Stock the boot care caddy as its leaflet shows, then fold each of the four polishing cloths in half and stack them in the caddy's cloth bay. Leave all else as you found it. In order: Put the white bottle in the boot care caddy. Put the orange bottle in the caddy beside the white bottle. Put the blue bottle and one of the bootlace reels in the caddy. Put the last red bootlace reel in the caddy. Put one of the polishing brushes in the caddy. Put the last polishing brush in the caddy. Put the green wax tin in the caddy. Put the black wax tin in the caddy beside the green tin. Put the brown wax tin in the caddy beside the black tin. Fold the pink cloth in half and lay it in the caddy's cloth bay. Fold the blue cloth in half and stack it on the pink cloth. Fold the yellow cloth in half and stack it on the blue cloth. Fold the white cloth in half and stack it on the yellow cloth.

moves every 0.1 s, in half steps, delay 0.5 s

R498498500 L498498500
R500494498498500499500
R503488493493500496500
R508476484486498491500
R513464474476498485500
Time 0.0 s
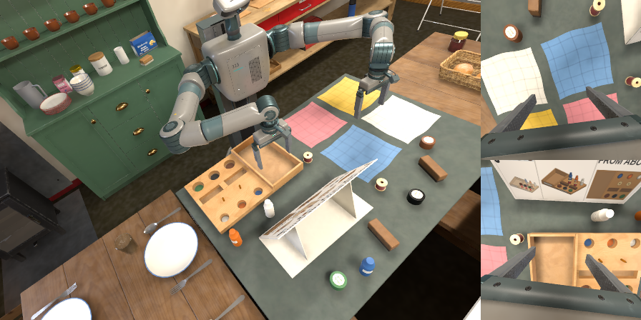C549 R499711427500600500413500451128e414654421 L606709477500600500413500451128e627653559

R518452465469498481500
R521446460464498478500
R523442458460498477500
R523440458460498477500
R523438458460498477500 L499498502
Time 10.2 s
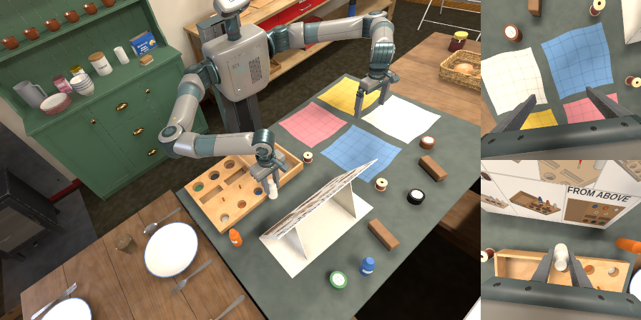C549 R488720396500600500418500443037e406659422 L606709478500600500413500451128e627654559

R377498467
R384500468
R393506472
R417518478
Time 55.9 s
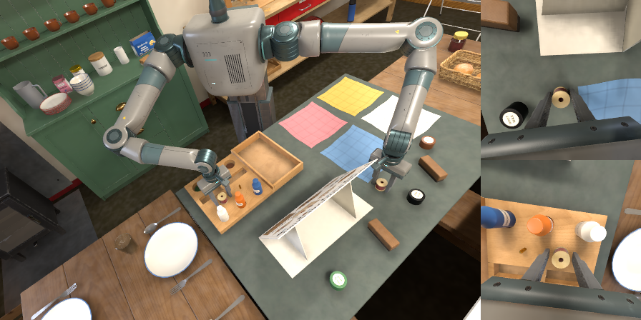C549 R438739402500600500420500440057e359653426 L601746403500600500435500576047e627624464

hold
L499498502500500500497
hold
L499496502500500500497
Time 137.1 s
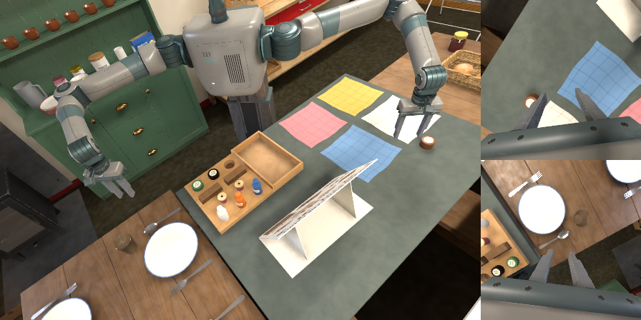C549 R352695391500600500400500502040e311623466 L641718443499600499400499505073e626616519

L549542517500496498500
L529530512
L514516507
hold
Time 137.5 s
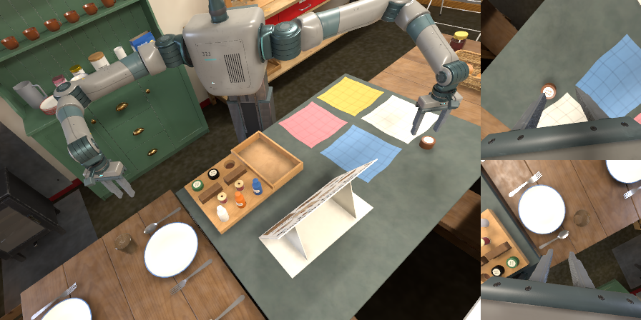C549 R352695391500600500400500502040e311623466 L657722448499600499400499496076e627618519

hold
hold
hold
hold
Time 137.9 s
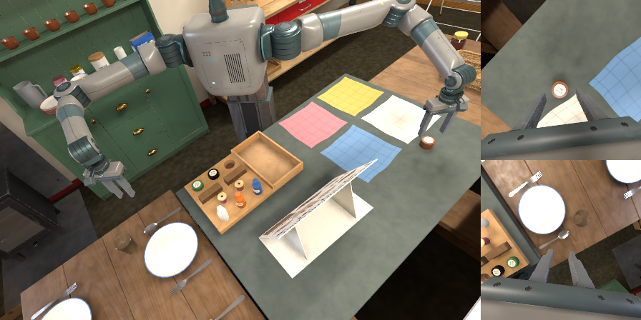C549 R352695391500600500400500502040e311623466 L664729450499600499400499494076e627621516

L496498501
hold
hold
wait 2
L499504502
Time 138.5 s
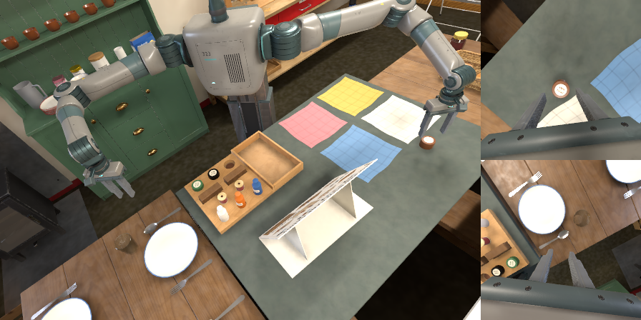C549 R352695391500600500400500502040e311623466 L664729450500600499400500494076e627621516

L499512502
L499526502502500500500
L499536502
L498544500
L500546502
L501538504e503522485
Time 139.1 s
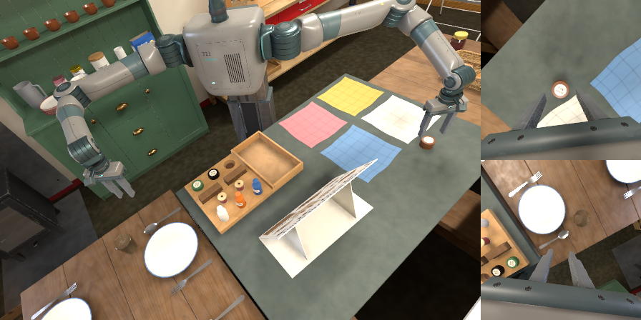C549 R352695391500600500400500502040e311623466 L664730450500600499400500494076e627621516

L499526502
L499512502
hold
hold
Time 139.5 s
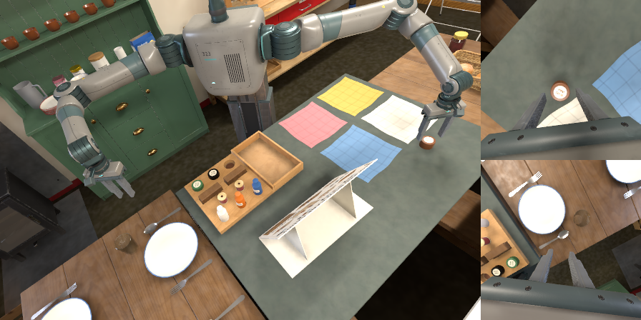C549 R352695391500600500400500502040e311623466 L664736450500600500400500494076e628624512

hold
L499498502502498500496
hold
hold
